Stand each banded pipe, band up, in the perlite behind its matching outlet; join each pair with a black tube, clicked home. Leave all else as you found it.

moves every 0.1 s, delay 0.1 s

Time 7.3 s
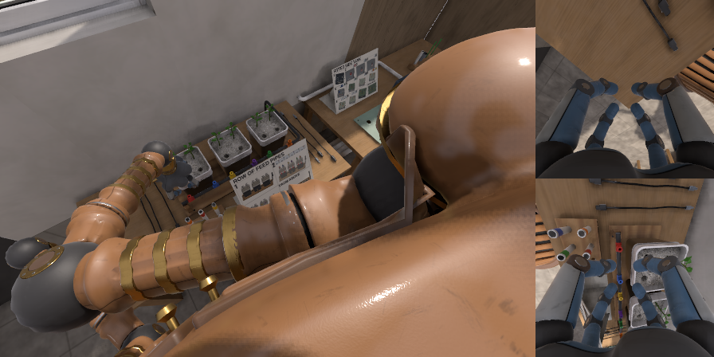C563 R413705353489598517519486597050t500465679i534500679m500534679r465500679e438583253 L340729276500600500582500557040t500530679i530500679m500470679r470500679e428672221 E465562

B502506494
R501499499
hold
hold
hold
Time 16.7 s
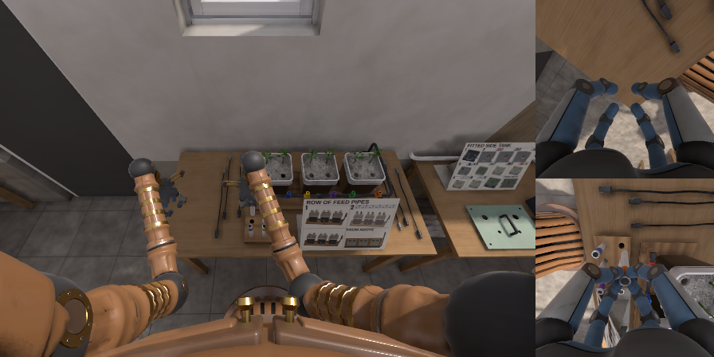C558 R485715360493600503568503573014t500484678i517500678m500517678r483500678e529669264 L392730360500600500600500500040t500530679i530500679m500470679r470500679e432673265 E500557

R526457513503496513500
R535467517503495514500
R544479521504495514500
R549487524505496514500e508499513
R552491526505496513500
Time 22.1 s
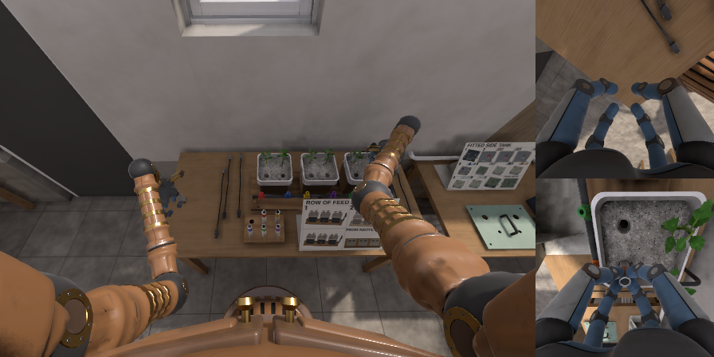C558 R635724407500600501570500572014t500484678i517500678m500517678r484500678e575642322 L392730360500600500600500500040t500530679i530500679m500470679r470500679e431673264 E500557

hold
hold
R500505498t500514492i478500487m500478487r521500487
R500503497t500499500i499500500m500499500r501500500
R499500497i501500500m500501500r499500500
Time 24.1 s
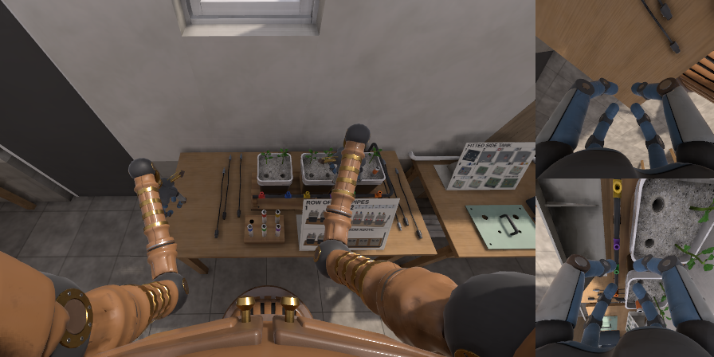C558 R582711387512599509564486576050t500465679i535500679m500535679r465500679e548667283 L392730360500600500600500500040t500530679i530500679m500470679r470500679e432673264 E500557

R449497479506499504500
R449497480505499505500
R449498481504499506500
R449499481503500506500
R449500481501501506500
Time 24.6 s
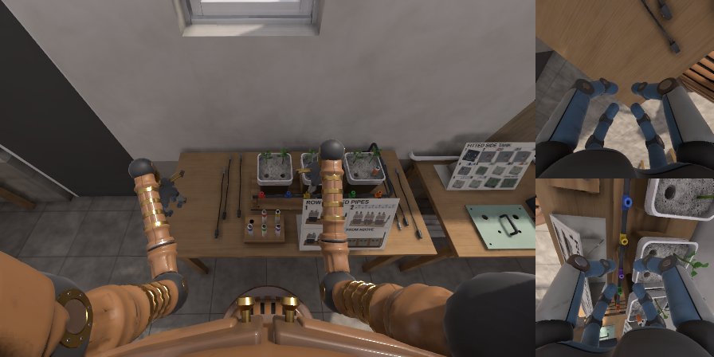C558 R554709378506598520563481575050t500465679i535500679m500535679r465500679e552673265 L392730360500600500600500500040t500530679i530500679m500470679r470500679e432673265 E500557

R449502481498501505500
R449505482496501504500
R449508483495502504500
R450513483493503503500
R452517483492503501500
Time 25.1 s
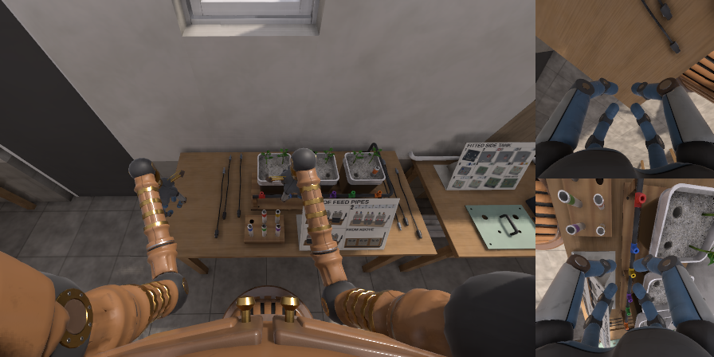C558 R526712368500599517566488574050t500465679i535500679m500535679r465500679e552674260 L392730360500600500600500500040t500530679i530500679m500470679r470500679e432673265 E500557

R453519483492502500500
R454520484492501500500e477495508
R462524486493501500500
R470526489495501500500
R485523493
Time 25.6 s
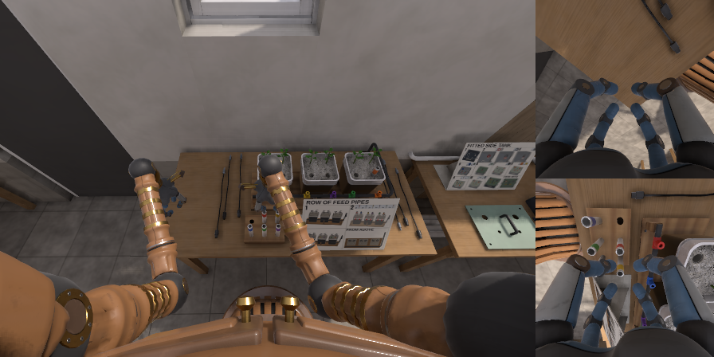C558 R501723359501600502569498572050t500465679i535500679m500535679r465500679e542672263 L392730360500600500600500500040t500530679i530500679m500470679r470500679e432673264 E500557

R494517497
R500509498500500501500
hold
hold
hold
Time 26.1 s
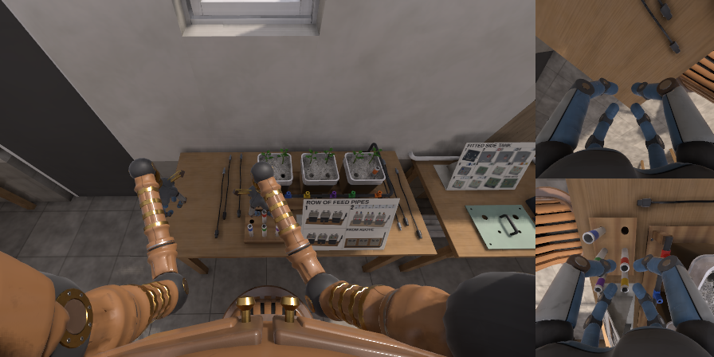C558 R496731357501600500570500572050t500465679i535500679m500535679r465500679e541672264 L392730360500600500600500500040t500530679i530500679m500470679r470500679e432673264 E500557

hold
hold
R502500499
R503500500
hold
R501499499
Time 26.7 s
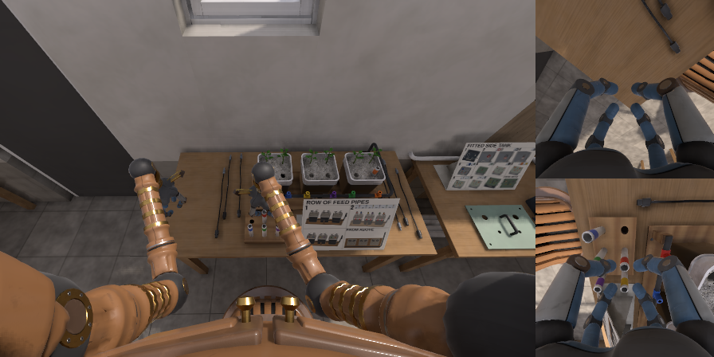C558 R497731358500600500570500572050t500465679i535500679m500535679r465500679e541672264 L392730360500600500600500500040t500530679i530500679m500470679r470500679e432673264 E500557

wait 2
R501508498t500506500i494500500m500494500r505500500
R501517498t500511500i489500500m500488500r511500500
R501521498500501501500t500512500i488500500m500487500r512500500
R501520499t500512500i487500500m500487500r512500500
R501519499t500511500i488500500m500488500r513500500
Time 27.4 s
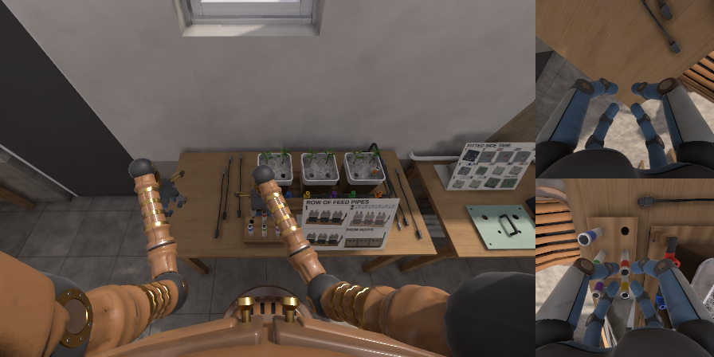C558 R497737357500600500570500571032t500475679i526500679m500526680r473500679e542672263 L392730360500600500600500500040t500530679i530500679m500470679r470500679e432673264 E500557

R501516499t500507497i489500495m500489495r510500495
R501511499t500516490i476500485m500475484r524500485
R502507499t500524483i465500474m500464473r534500475
Rt500525483i465500474m500464473r535500475
R502503498t500525483i465500474m500463473r535500475
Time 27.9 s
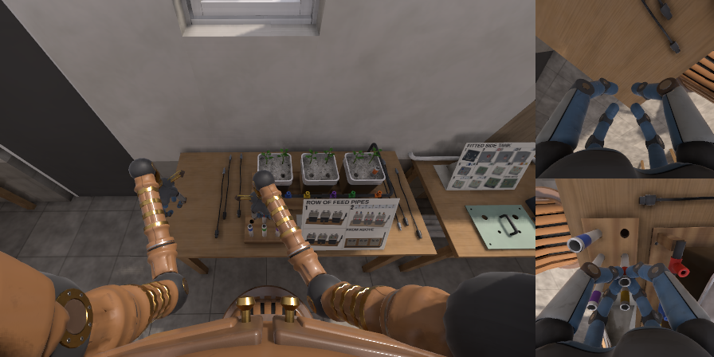C558 R496744358500600500570500571014t500484678i517500678m500517678r483500677e542672264 L392730360500600500600500500040t500530679i530500679m500470679r470500679e432673265 E500557

Rt500525483
R502502499i464500474
R502501499
R502500498
R502496498
R502489499
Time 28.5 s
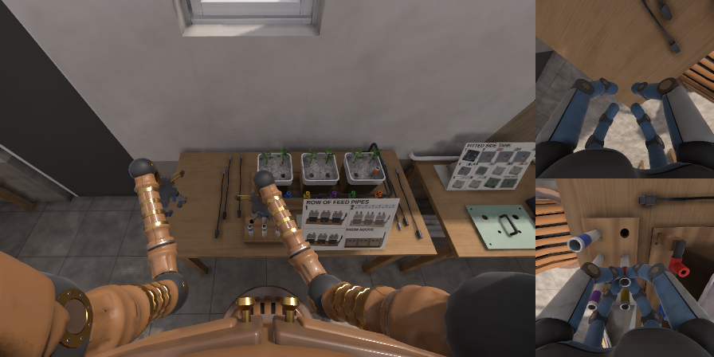C558 R497744357500600500570500571014t500484677i516500677m500517678r483500677e542672263 L392730360500600500600500500040t500530679i530500679m500470679r470500679e432673265 E500557

R501477501
R501467503
R502460508498499503500
R502457514496499506500
R503456517494499511500
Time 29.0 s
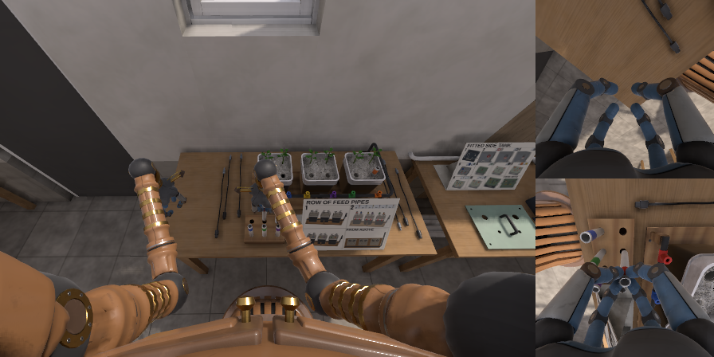C558 R497728360496600498570504572014t500484677i516500677m500517678r483500677e541672265 L392730360500600500600500500040t500530679i530500679m500470679r470500679e432673265 E500557

R503456518494499516500
R504457519496499518500e487491523
R505456521499500516500
R504457526502502509500
R504459533505503501500
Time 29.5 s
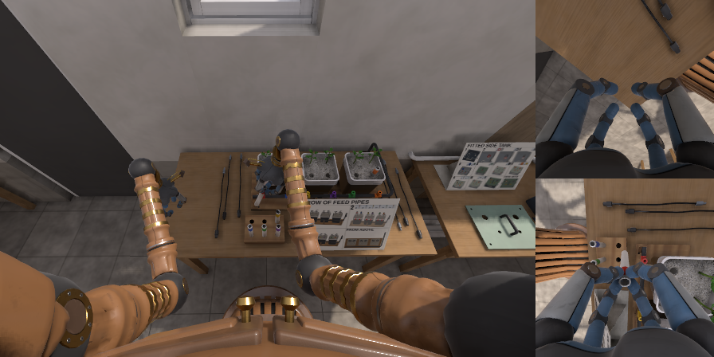C558 R497704371470595493565526571014t500484677i516500677m500517678r483500677e535668275 L392730360500600500600500500040t500530679i530500679m500470679r470500679e432673264 E500557

R503468538505502491500
R502479541504501484500
R501489544503501481500
R501498545502500482500
R502506539501499487500
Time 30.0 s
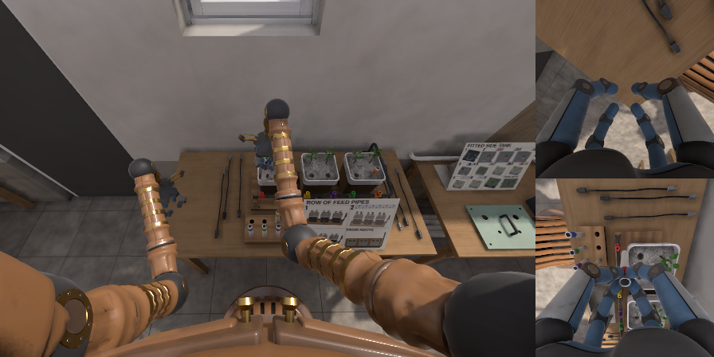C558 R499693394491600499570507571014t500484677i516500677m500517678r483500677e525656294 L392730360500600500600500500040t500530679i530500679m500470679r470500679e432673264 E500557

R502512529501500493500
R502513516t500526482i465501474m500463472
R501511506
R502507500
hold
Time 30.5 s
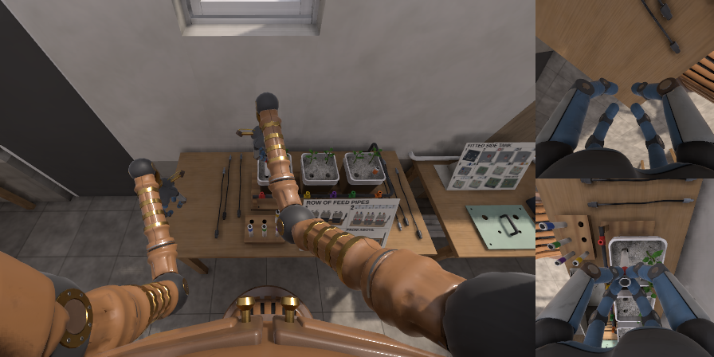C558 R499698405500600499570501571014t500484677i516500677m500517678r483500677e521648305 L392730359500600500600500500040t500530679i530500679m500470679r470500679e432673264 E500557

R501500499
hold
R501500499
R500502499
R500505499
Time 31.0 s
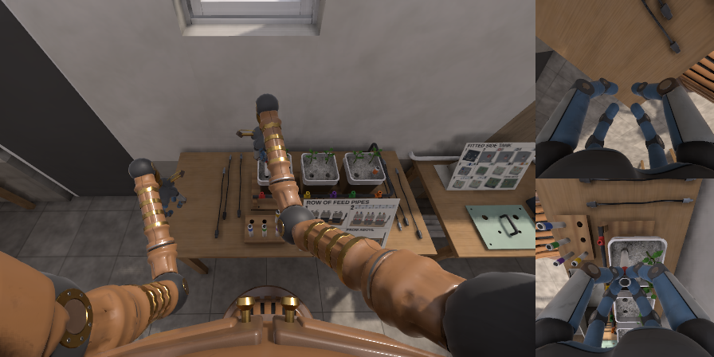C558 R499699405500600500570500571014t500484677i516500677m500517678r483500677e522648304 L392730360500600500600500500040t500530679i530500679m500470679r470500679e432673264 E500557

R500510499
R501517500
R501527499
R501534499
R501538498
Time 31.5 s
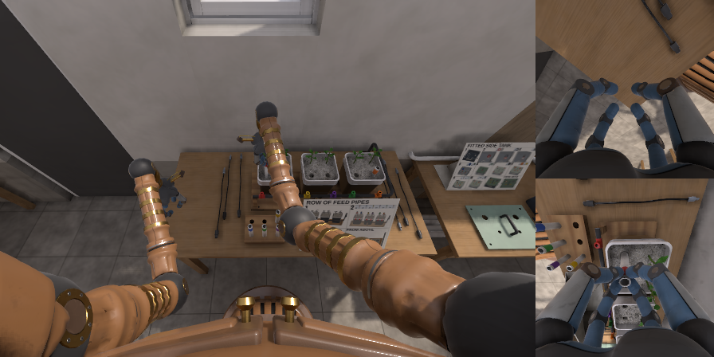C558 R499709405500600500570500571014t500484677i516500677m500517678r483500677e523649304 L392730360500600500600500500040t500530679i530500679m500470679r470500679e432673264 E500557

R501537499
R501529499
R500519499
R500509498
R501506498
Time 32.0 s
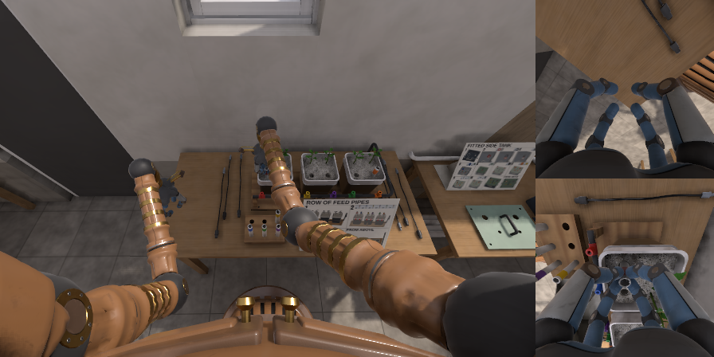C558 R499724406500600500570500571014t500484677i516500677m500517678r483500677e524650304 L392730360500600500600500500040t500530679i530500679m500470679r470500679e432673264 E500557

hold
hold
R502505499t500520487i473500482m500470480r527500483
R502503498t500507496i490500495m500489494r510500495
R502500498t500499500i501500500m500501500r499500500
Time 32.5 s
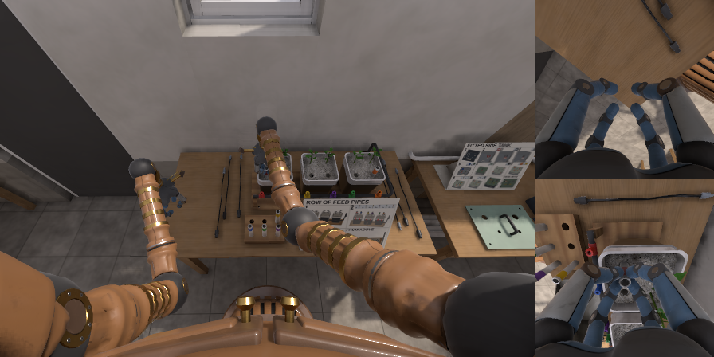C558 R499724406500600500570500571014t500484677i516500677m500517678r483500677e524650305 L392730360500600500600500500040t500530679i530500679m500470679r470500679e432673265 E500557

R501494498t500499500i501500500m500501500
R502483496t500499500i501500500m500501500r499500500
R503472492t500498499i501500499m500501499r499500499
R506474480500500499500t500494499i506500499m500506499r495500499
R509483468500500498500t500486500i514500500m500514500r486500500e502516475
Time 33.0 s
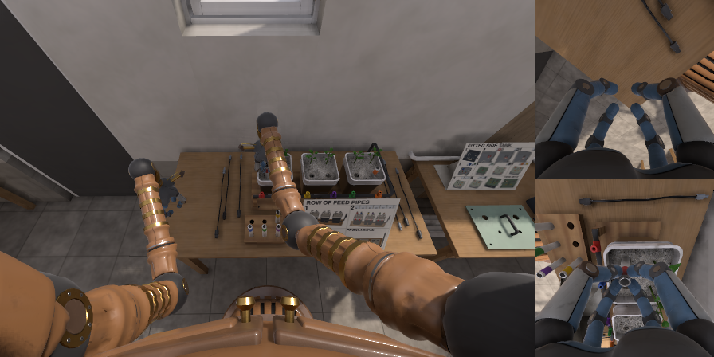C558 R500716403500600501570500571020t500481677i520500678m500520678r480500677e525652301 L392730359500600500600500500040t500530679i530500679m500470679r470500679e432673263 E500557

R513496456501499497500t500486502i514500499m500517500r485500502
R516507449503499497500i509501498m500512500r489500502
R517514448503499499500i504500500m500504500
R516516448501499501500
R516516448499500502500i498500501m500498501
